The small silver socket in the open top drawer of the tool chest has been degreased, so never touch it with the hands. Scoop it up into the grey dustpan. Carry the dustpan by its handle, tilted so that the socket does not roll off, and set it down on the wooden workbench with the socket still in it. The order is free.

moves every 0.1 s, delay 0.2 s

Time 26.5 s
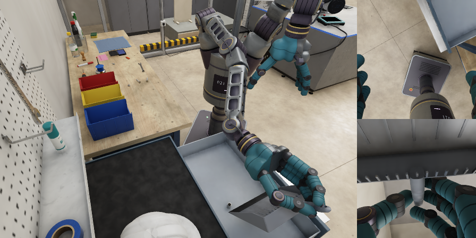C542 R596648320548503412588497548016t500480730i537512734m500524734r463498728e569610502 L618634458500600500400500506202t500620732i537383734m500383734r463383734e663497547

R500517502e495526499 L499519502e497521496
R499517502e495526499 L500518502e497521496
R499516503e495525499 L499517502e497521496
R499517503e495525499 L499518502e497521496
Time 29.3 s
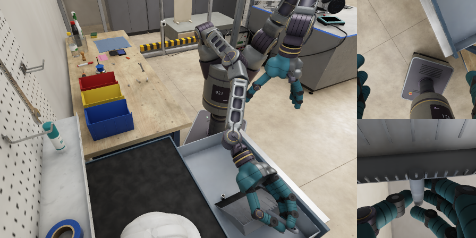C542 R592691326541536417591493542016t500480730i537511733m500524734r463498729e576623503 L618651458500600500400500506202t500620732i537383734m500383734r463383734e663515548

R491517522510500504500e509499503
R489516524509500504500
R488515526508500503500
R488513527507500503500
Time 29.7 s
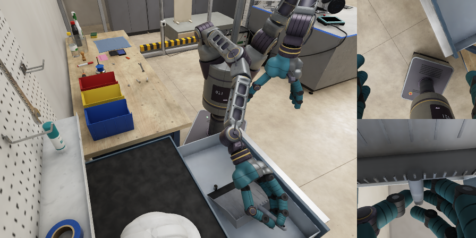C542 R588701335539550422591493541016t500480731i537511733m500524734r463498729e582620505 L618651458500600500400500506202t500620732i537383734m500383734r463383734e663515548

R488512528507499503500
R488511528507499503500
R487509527507500502500
R488508528506500502500
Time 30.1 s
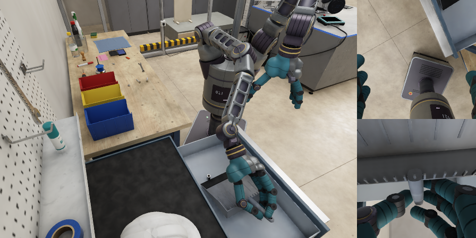C542 R583708346537558427591493541016t500480731i537510733m500524734r463498729e588614507 L618651458500600500400500506202t500620732i537383734m500383734r463383734e663515548

R488507529505499502500
R487506529505499501500e507496504
R487505528505500501500
R488505527504500501500
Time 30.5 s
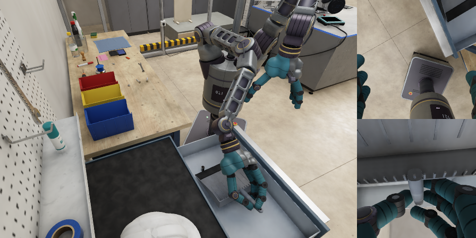C542 R578713358535563431591494540016t500480731i537510733m500524734r463498729e593609510 L618651458500600501400500506202t500620732i537383734m500383734r463383734e663515548

R490504525504499501500
R490504523
R492502519503500501500
R493501516
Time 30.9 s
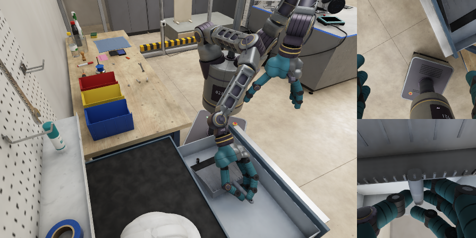C542 R573716369534567434592493540016t500480731i537510733m500524734r463498729e596606512 L618651458500600500400500506202t500620732i537383734m500383734r463383734e663515548

R494499513t500519492i500493497m500476490
R494499511
R496498508
R496498507
